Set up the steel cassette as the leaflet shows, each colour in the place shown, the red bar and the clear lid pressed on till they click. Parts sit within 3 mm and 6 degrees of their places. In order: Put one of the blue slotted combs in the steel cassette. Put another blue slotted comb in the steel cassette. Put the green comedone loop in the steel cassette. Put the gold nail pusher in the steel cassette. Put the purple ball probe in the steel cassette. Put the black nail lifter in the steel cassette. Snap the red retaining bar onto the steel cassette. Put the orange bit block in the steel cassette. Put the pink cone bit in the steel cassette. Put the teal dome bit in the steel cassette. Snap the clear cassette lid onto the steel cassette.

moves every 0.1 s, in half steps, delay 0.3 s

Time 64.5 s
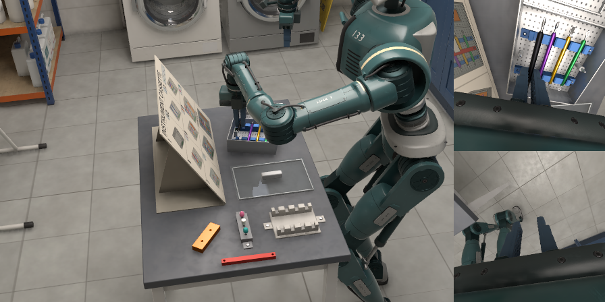C537 R539754745500600500518500598026e604705780 L493769645500600499598500482007e518721574

L500532500
L502532498
L502528500
L500520500
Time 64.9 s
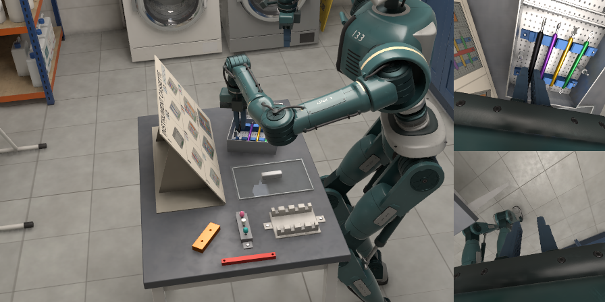C537 R539754745500600500518500598026e604705780 L493773645499600500598501481007e519723574

L500514500
L500510500
L500508500
L500506500
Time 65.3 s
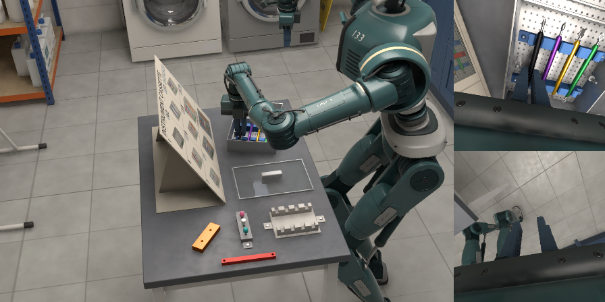C537 R539754745500600500518500598026e604705780 L494778645499600500598501481007e519725574

L500506500
hold
hold
L500500500500500500510
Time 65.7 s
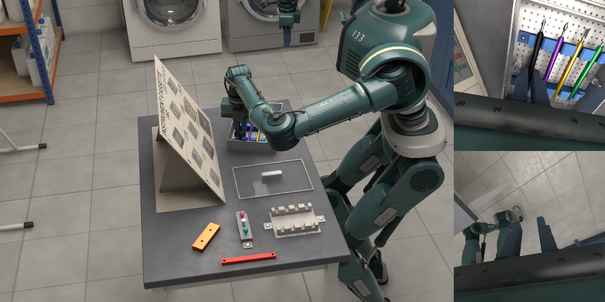C537 R539754745500600500518500598026e604705780 L494780645499600500598501481007e519726574

L500500500500500500508
hold
hold
L500498500
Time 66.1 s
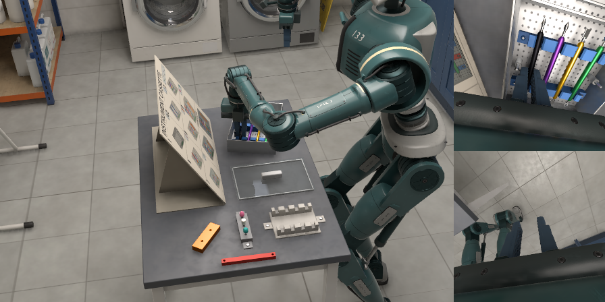C537 R539754745500600500518500598026e604705780 L494780645499600500598501481016e519726574

L500478500
L500456498500500500521
L499434488500494500500
L501426470500484500500e496462474
L503446438500470500500e507468443
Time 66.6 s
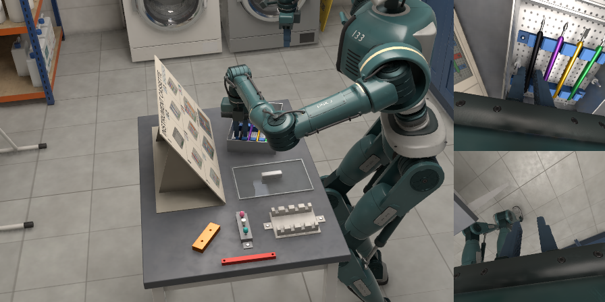C537 R539754745500600500518500598026e604705780 L494777645499600500598501481015e519724573

L504474409500460498500e523490420
L505496393500456498500e534502411
L504502389500454500500
L505506391500454500500
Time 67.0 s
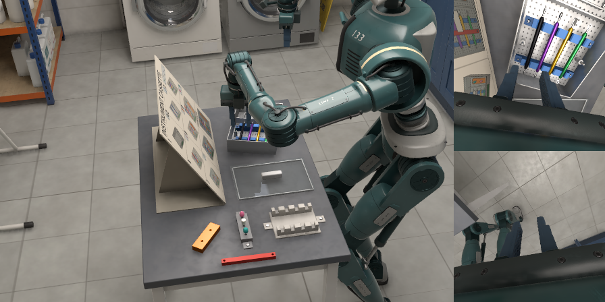C537 R539754745500600500518500598026e604705780 L494765635498600500600502497036e521719562

L503504391500454498500
L505506391498454498500
L505506391498454498500
L505506391500454498500
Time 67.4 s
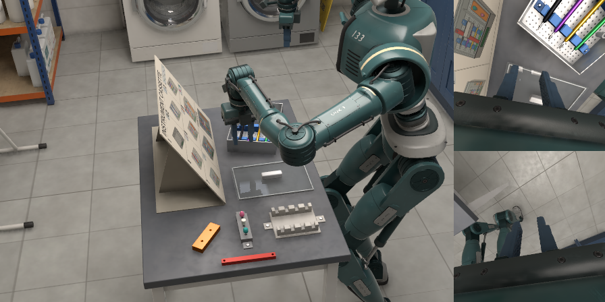C537 R539754745500600500518500598026e604705780 L495765611499600500595501531036e531719543

L505504391500454500500
L505506393498456500500
L505504391500456500500e564478452
L505504391500456500500e563476458
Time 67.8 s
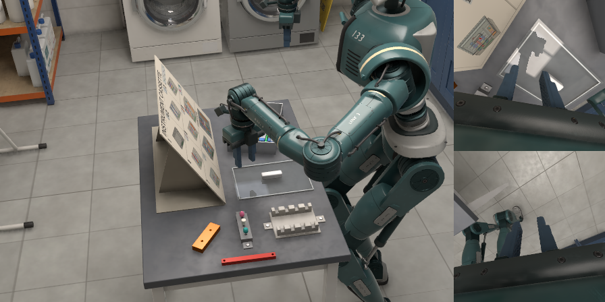C537 R539754745500600500518500598026e604705780 L496766588500600500579500562036e545718528

L504504389500454500500e559476465
L505506393500454500500
L505504393500454500500
L505504391500454500500
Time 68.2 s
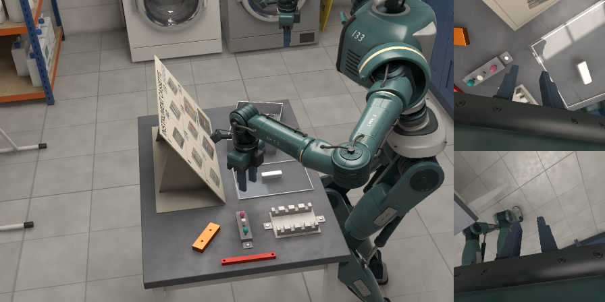C537 R539754745500600500518500598026e604705780 L497767564500600500554500584036e559713519

L504506389498454500500
L503506393498456500500
L503504399500458500500
L504504411500464500500
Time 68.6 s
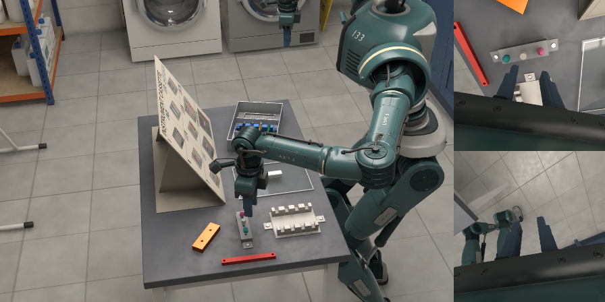C537 R539754745500600500518500598026e604705780 L498768541500600500522500598036e569710514

L504502429498472500500
L501502460498484500500
L499500488500494500500
hold
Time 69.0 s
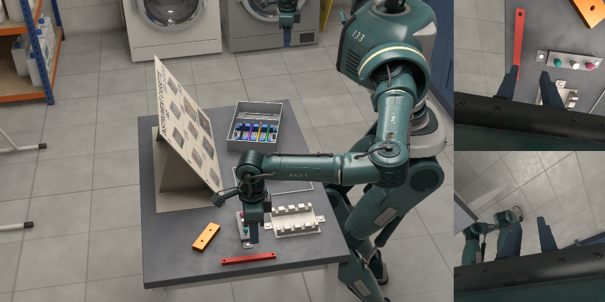C537 R539754745500600500518500598026e604705780 L498769521500600500493500600036e573708513

hold
L490508503498502500500
L480518504496504500500
L484530503
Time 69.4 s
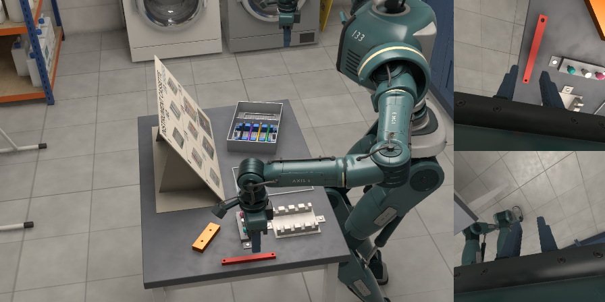C537 R539754745500600500518500598026e604705780 L498769517500600500488500599036e573708513

L494536501
L500538500
L500538500
L500534500
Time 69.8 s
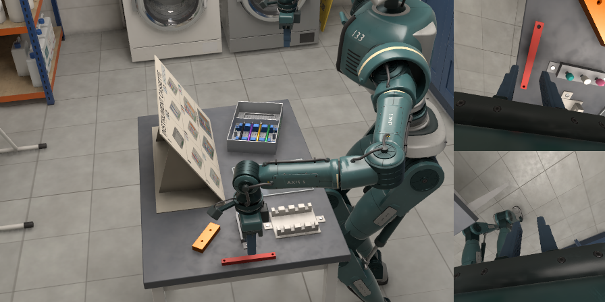C537 R539754745500600500518500598026e604705780 L495774518500600499490501599036e570711514

L500526500
L500516500
L500510500
hold
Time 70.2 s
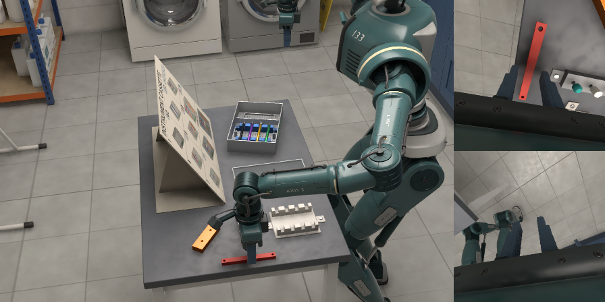C537 R539754745500600500518500598026e604705780 L495782518500600499490501599036e569713514

L500502498
L500500498500500500464
L500500500
hold
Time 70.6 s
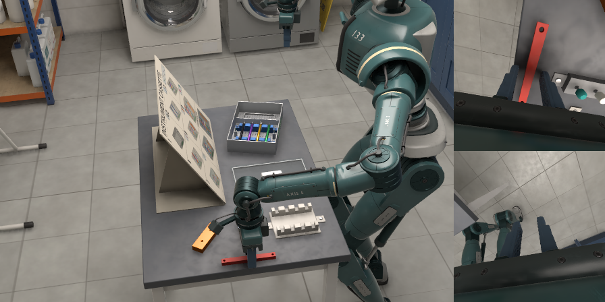C537 R539754745500600500518500598026e604705780 L495784518500600499490501599036e569713515

hold
hold
hold
L500496500
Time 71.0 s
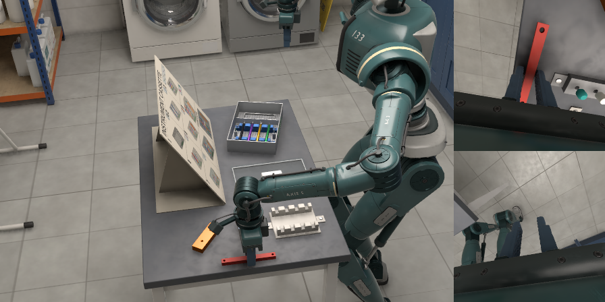C537 R539754745500600500518500598026e604705780 L495784518500600499490501599013e569713515

L500480500
L500458502
L498434504
L499420510
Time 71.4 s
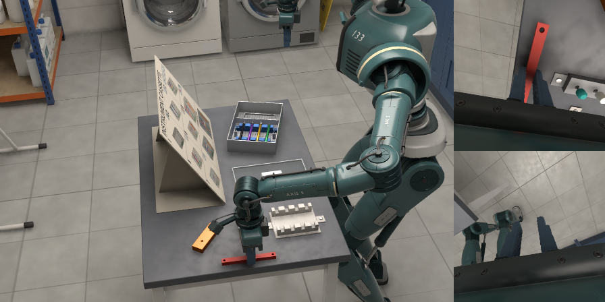C537 R539754745500600500518500598026e604705780 L495782518500600499490501599013e569712514

L503428538500502500500
L506446568500504498500
L506474592500506498500
L507496602502508500500e480500506
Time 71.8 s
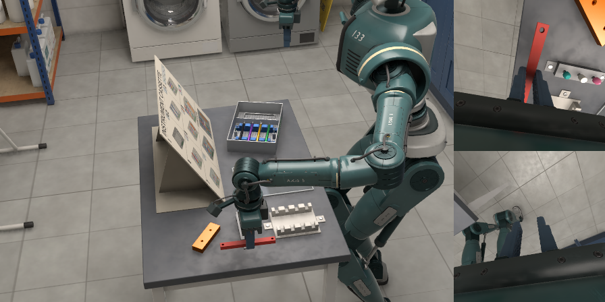C537 R539754745500600500518500598026e604705780 L496767521500600498490501599013e571709514

L509506604502508500500
L507506606502508500500
L509506604500506498500
L509506606500506500500
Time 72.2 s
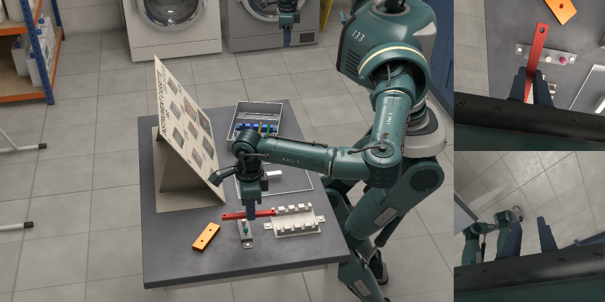C537 R539754745500600500518500598026e604705780 L497764542500600498495502600013e567710515

L507506606502508500500
L507506606502508500500
L507506604502506500500e443514535
L509504604500506500500
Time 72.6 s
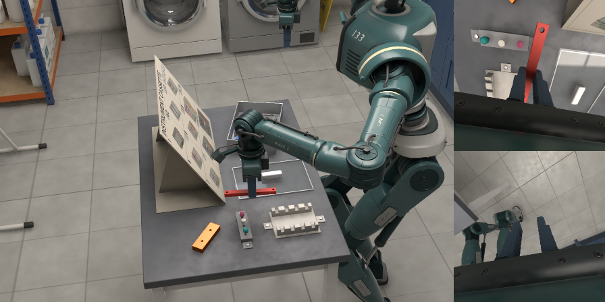C537 R539754745500600500518500598026e604705780 L499765565500600498501502600013e559714519

L509504604500508500500
L509506604502508500500
L507504604502506500500
L509504606502506500500
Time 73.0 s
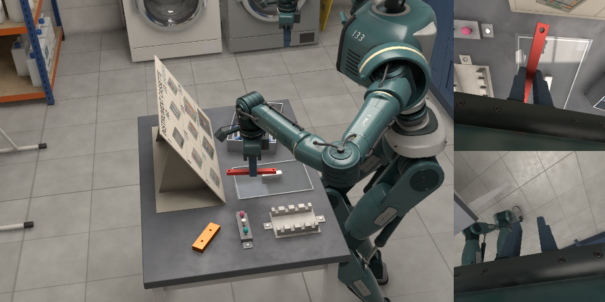C537 R539754745500600500518500598026e604705780 L501766587500600498506502600013e546718528

L507506604500508500500
L507506604500508500500
L507504604502506500500e449508583
L509504604502506500500e455504582
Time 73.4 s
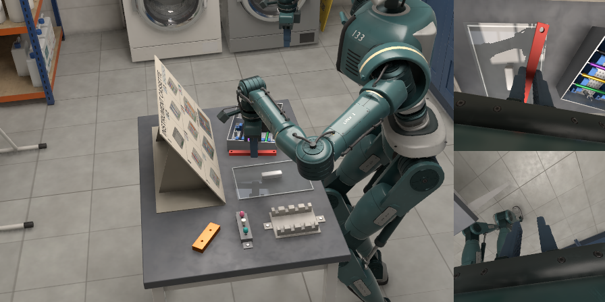C537 R539754745500600500518500598026e604705780 L503767610500600499511501599013e533722542

L509504602502508500500
L508504598500508500500
L505504584
L506504566502504500500
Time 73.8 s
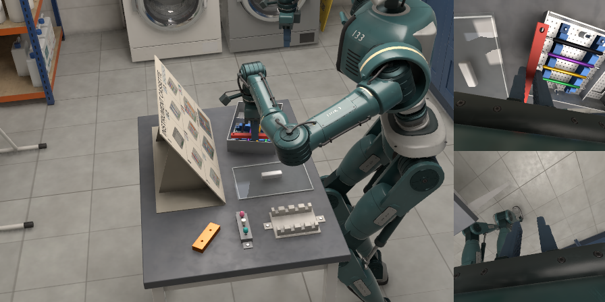C537 R539754745500600500518500598026e604705780 L505768632500600499516501599013e523724560

L503502536
hold
hold
hold
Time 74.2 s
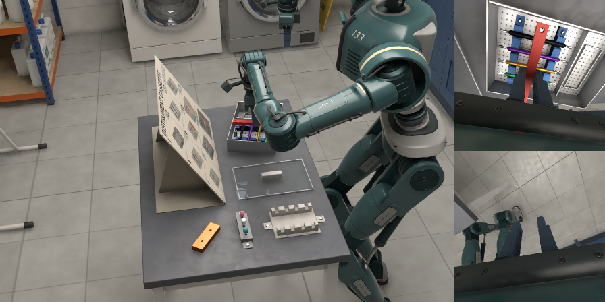C537 R539754745500600500518500598026e604705780 L506769646500600500519500598013e519725573

L498504500498500502500
L496510500
L498516500498500502500
L500520498
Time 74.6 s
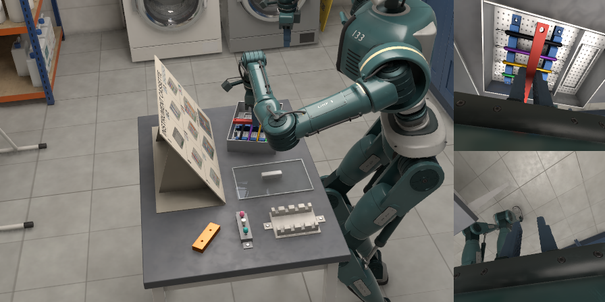C537 R539754745500600500518500598026e604705780 L506769646500600500519501598013e519725573

L500518500
L500516500
L500512500
L500510500
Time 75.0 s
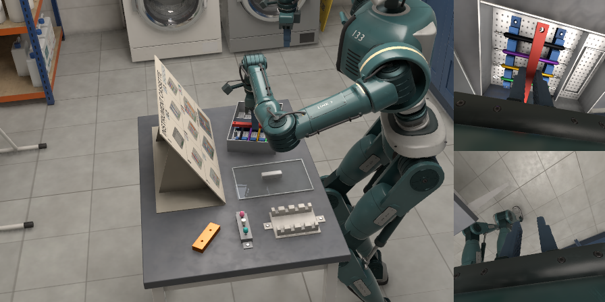C537 R539754745500600500518500598026e604705780 L505773646499600499519501598013e520727573

L500508500
L498510500
L498510500
L500508500
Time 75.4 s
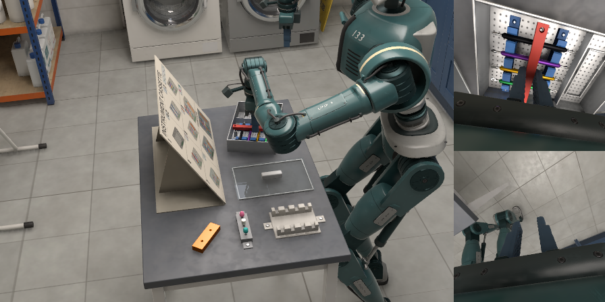C537 R539754745500600500518500598026e604705780 L505775646499600499519502598013e520728573

L500510500
L500512500
L500516498
L500522498
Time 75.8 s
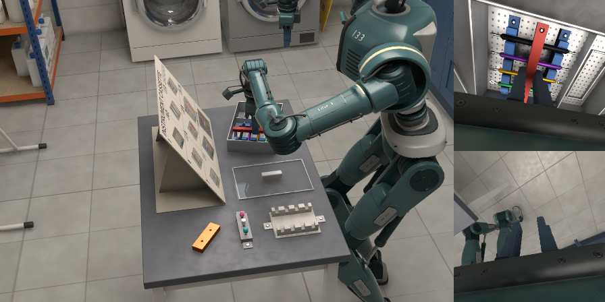C537 R539754745500600500518500598026e604705780 L505777646498600499519501598013e520729573

L500526498
L498526500
L498528500
L498524500
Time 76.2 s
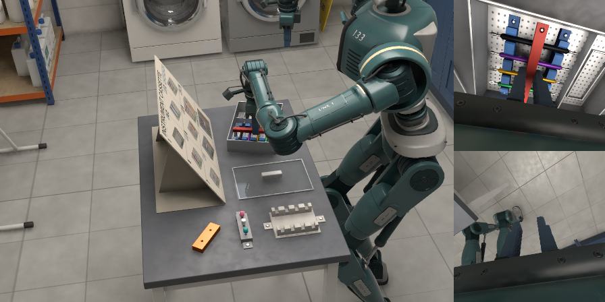C537 R539753745500600500518500598026e604705780 L505777646498600499519501598013e521729573

L498514500
L500504500
L500502500
hold
hold
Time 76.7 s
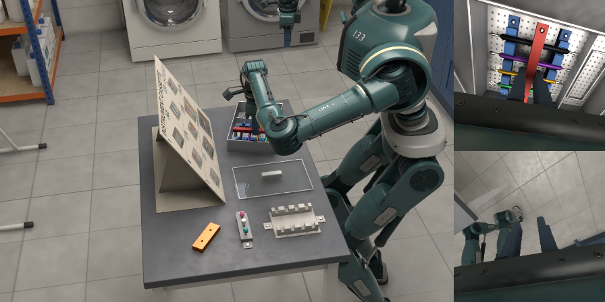C537 R539754745500600500518500598026e604705780 L505777646498600499519501598013e521729573

hold
L498502500500500500511
hold
L500502500
hold
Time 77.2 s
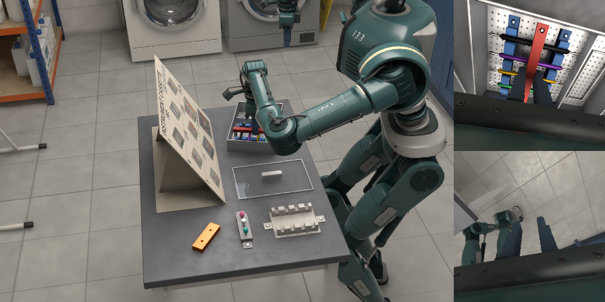C537 R539753745500600500518500598026e604705780 L505777646498600499519501598014e521729573

L502498500
L500480500
L498460498500500500540
L495452484500502500540
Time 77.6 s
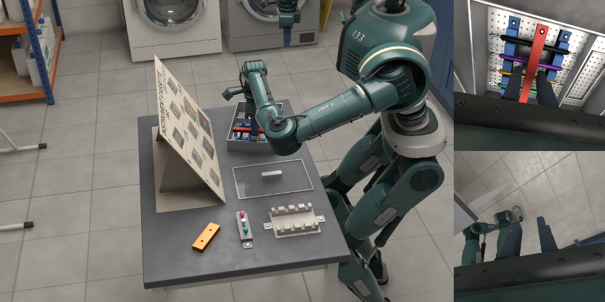C537 R539754745500600500518500598026e604705780 L505777646498600499519501598024e521729573

L487460463500504500540e499472466
L480482433500506500540
L476502408500508500540
L475510396500508498540
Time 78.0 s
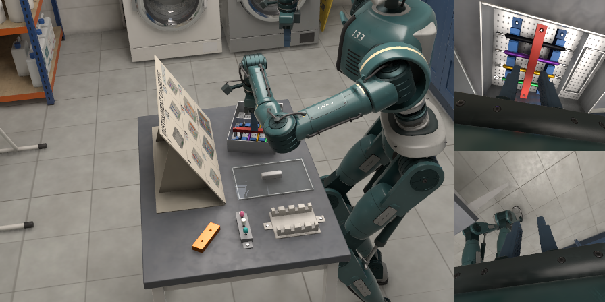C537 R539754745500600500518500598026e604705780 L504770644498600499520501598040e520725570

L475506396500508498540
L475502396500508500539
L475500396500508500500
L475500396500508500500
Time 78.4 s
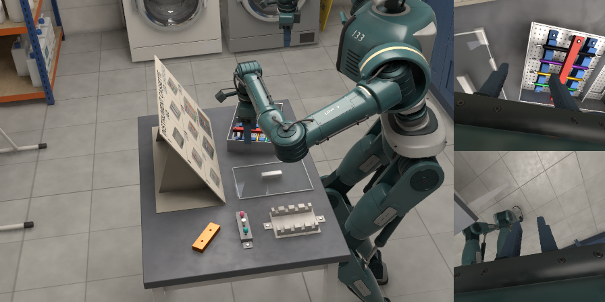C537 R539754745500600500518500598026e604705780 L499769624499600499525501597076e526723552

L473500394500508500500e545478438
L471500396500508500500
L467500396500508500500
L465500399498508500500
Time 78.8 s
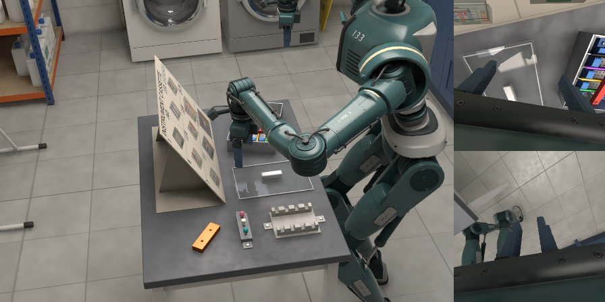C537 R539754745500600500518500598026e604705780 L494769602499600500531500595110e536720537

L465500399498508500500
L461500399500508500500
L459500397500508500500
L457500399500508500500
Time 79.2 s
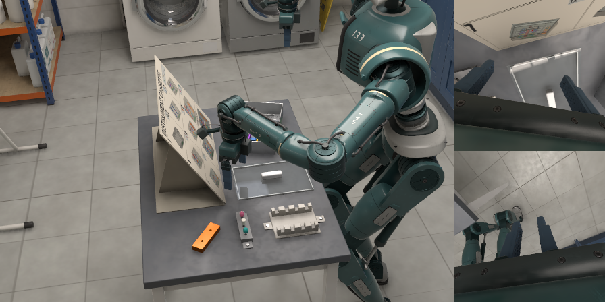C537 R539754745500600500518500598026e604705780 L486769579499600500537501593110e544717529

L457500401500508500500
L456500403498508500500e494488503
L456498407498508502500
L461498423498506502500
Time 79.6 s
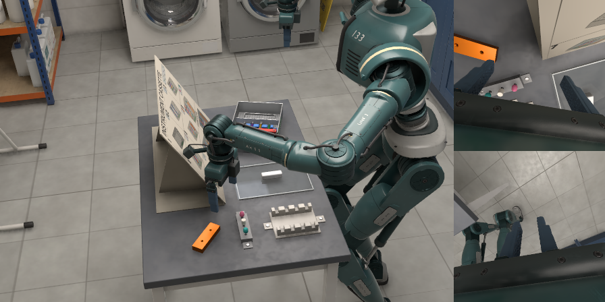C537 R539754745500600500518500598026e604705780 L478769558500600500543500590110e546716527

L469500438500506500500
L483500465
hold
hold
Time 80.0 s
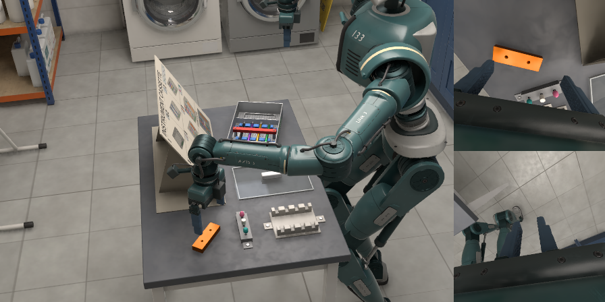C537 R539754745500600500518500598026e604705780 L469769539500600500547500588110e543714529

hold
L498518504498500502500
L497536508
L499544506
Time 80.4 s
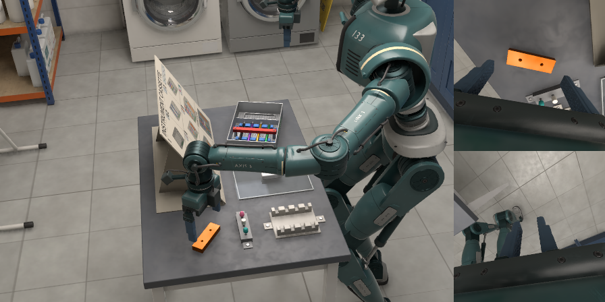C537 R539754745500600500518500598026e604705780 L468769536500600500549500587110e543714529

L498540502
L500534500
L500526500
L500518500
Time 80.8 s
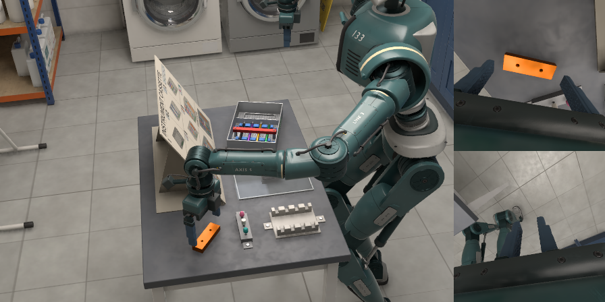C537 R539754745500600500518500598026e604705780 L467776537499600500549501587110e543717530

L500510500
L500504500
L500502500
L500502500500500500460
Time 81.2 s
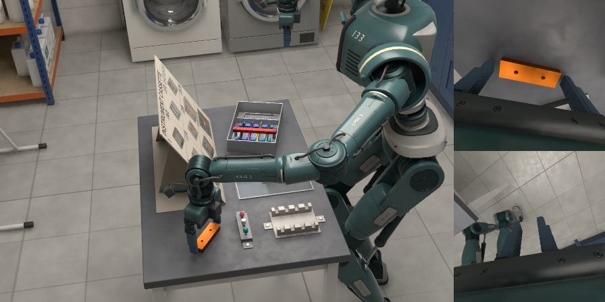C537 R539754745500600500518500598026e604705780 L467781537499600500549501587110e542719531

L500500500500502500460
L500500500500502500460
L500500500500500500460
L500500500500500500490
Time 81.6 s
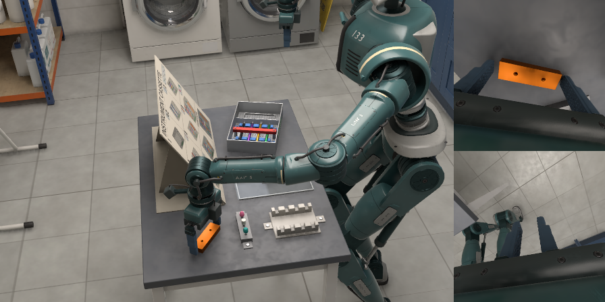C537 R539754745500600500518500598026e604705780 L467782537499600500549501587105e542719531

L500500500500500500490
L500496500500500500490
L500478500
L500454502
L500430504
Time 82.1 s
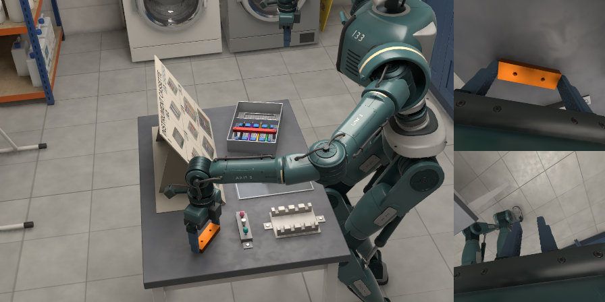C537 R539754745500600500518500598026e604705780 L467782537499600500549501587095e542719531

L507418511500502500500e503468490
L523426534500512500500e513470483
L541448561500522500500e524480478
L555474578500526500500
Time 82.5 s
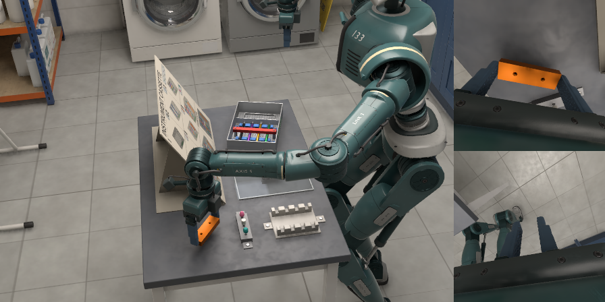C537 R539754745500600500518500598026e604705780 L467771538499600500549501587095e543714529

L560492585500526498500
L560504591502526498500
L556506594502526498500
L550506596500526498500
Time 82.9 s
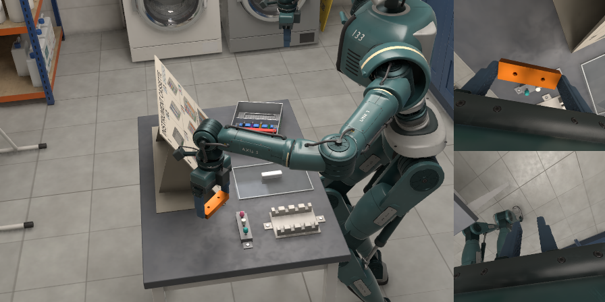C537 R539754745500600500518500598026e604705780 L477761551498600499562502578095e548712525

L543506599500528498500
L535508603502528498500e468510525
L529510606502526500500e459508534
L521510607500526500500e451508542
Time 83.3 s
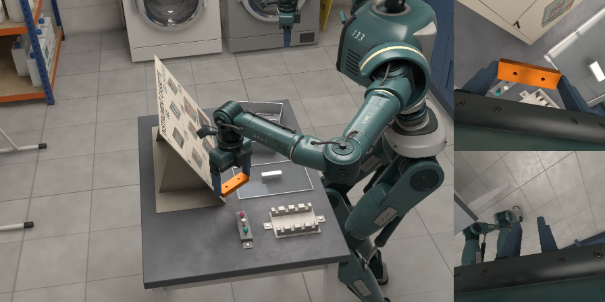C537 R539754745500600500518500598026e604705780 L488762571499600499576502565095e547714526

L517510607500526500500e448512551
L515510605502526498500
L513510605502526498500
L513508607500526500500
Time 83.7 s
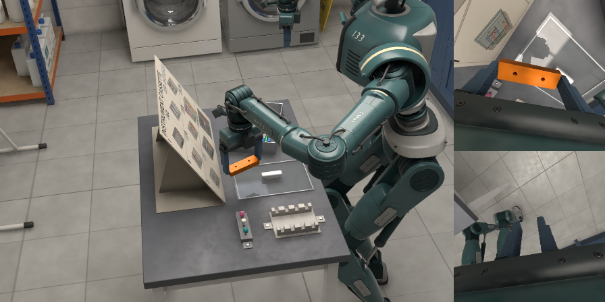C537 R539754745500600500518500598026e604705780 L494764594499600499588501548095e537716535

L515506605500526502500
L517504605500526500500
L519504605500526500500
L519502605502526500500
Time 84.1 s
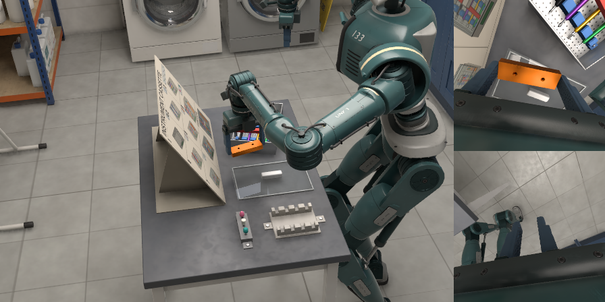C537 R539754745500600500518500598026e604705780 L497766617500600499595501530095e526719550

L519502605502526500500
L521502605500528500500
L523500604500526500500e482494596
L523500602502526500500e488490593
